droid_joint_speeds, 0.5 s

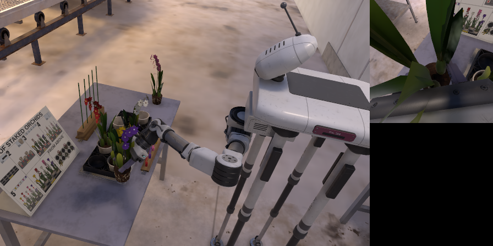R joints -88 107 91 130 128 77 -94, 706 248 228, 57 50 -65, 66 -75 0, 58. Torso joints 679. Base. Camera 378 1018 1107, 9 -79 -61, -97 -20 13

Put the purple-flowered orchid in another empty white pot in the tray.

[0.00, 0.00, 0.00, 0.00, 0.00, 0.00, 0.00, 0.56, 0.000, -0.012, -0.109, 0.004]
